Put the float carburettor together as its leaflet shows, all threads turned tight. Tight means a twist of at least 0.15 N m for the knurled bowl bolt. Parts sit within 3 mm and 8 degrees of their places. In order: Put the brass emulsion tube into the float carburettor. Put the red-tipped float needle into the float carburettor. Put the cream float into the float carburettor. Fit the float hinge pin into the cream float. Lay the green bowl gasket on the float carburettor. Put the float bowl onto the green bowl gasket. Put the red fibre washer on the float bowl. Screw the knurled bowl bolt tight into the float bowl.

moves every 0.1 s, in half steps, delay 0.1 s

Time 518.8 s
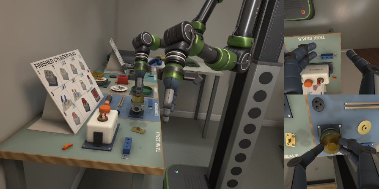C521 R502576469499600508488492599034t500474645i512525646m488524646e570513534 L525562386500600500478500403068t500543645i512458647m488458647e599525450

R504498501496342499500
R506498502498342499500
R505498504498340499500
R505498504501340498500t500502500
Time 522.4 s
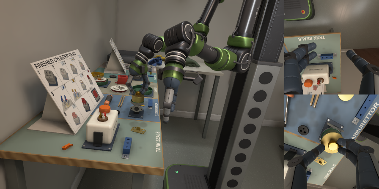C521 R502576469506600503587493548028t500476645i512521646m488521646e577516535 L525562386500600500478500403068t500543645i512458647m488458647e599525450

Rt500504499i500496499m500496499
Rt500503500i500496500m500496500
Rt500505498i500495499m500495499
Rt500505498i500495499m500495499
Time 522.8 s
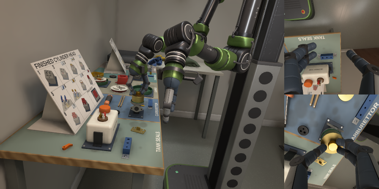C521 R502576469506600503587493548020t500481644i512518646m488518646e578516535 L525562386500600500478500403068t500543645i512458647m488458647e599525450

Rt500505499i500494499m500495499
R502498501500508500500t500505499m500495499
R501498503501546498500t500506498i500494498m500494498
R501498503501592498500t500507497i500492497m500493498
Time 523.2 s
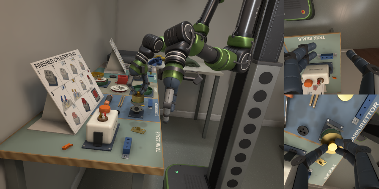C521 R502576469506600503588493547014t500484644i512515646m488514645e578516535 L525562386500600500478500403068t500543645i512458647m488458647e599525450

R501498503500628500500t500508497i500492497m500493498
R503498503502648501500t500509497i500492498m500493498
R502498505501656503500t500510497m500493498
R503498503501658503500t500511496i500491497m500493498
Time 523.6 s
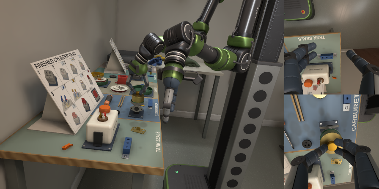C521 R502576470509600498599491485012t500484644i512514646m488513645e576514531 L525562386500600500478500403068t500543645i512458647m488458647e599525450

R503498503501658503500t500513495i500490496m500492497
R503498503502660501500t500514495m500491497
R506498502503660499500t500515494i500489496
R506498502503660499500
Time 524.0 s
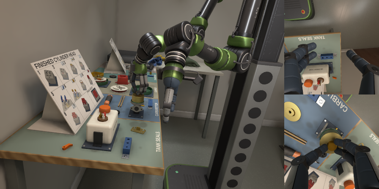C521 R502576470504600493555491417012t500484644i512513645m488512645e570508523 L525562386500600499478499403068t500543645i512458647m488458647e599525450

R506498500503658499500t500516493i500488495m500490496
R506498500503658499500
R506498500501658496500t500518492i500487495m500489495
R505498498501658496500
